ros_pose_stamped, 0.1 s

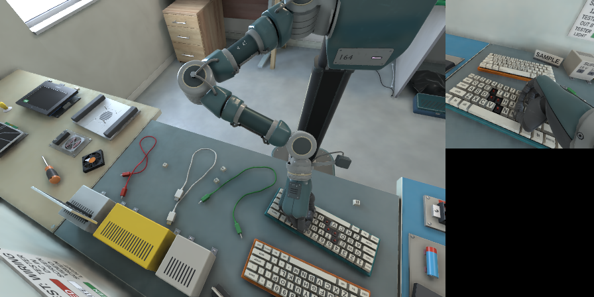R 521 -69 23, 20 41 -89, 94 -35 5, 0, tips 19 39 105, 19 54 107, 7 44 74, -10 40 65, -21 39 59. Base. Camera 727 -189 629, -55 -23 -80, -24 96 -12
pose: {position: {x: 0.5208, y: -0.0686, z: 0.0228}, orientation: {x: -0.796, y: -0.559, z: -0.203, w: 0.113}}
gripper: {position: 0.0000}
thumb: {thumb_x: 0.0192, thumb_y: 0.0393, thumb_z: 0.1050}
index: {index_x: 0.0193, index_y: 0.0544, index_z: 0.1071}
middle: {middle_x: 0.0066, middle_y: 0.0438, middle_z: 0.0740}
ring: {ring_x: -0.0098, ring_y: 0.0402, ring_z: 0.0648}
little: {little_x: -0.0212, little_y: 0.0389, little_z: 0.0586}
base: {forward: 0.0000, left: 0.0000, turn_left: 0.000}

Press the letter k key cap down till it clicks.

pose: {position: {x: 0.5206, y: -0.0695, z: 0.0183}, orientation: {x: -0.796, y: -0.559, z: -0.201, w: 0.113}}
gripper: {position: 0.0004}
thumb: {thumb_x: 0.0158, thumb_y: 0.0365, thumb_z: 0.1084}
index: {index_x: 0.0189, index_y: 0.0561, index_z: 0.1082}
middle: {middle_x: 0.0066, middle_y: 0.0439, middle_z: 0.0745}
ring: {ring_x: -0.0098, ring_y: 0.0403, ring_z: 0.0652}
little: {little_x: -0.0210, little_y: 0.0390, little_z: 0.0590}
base: {forward: 0.0001, left: 0.0000, turn_left: 0.000}
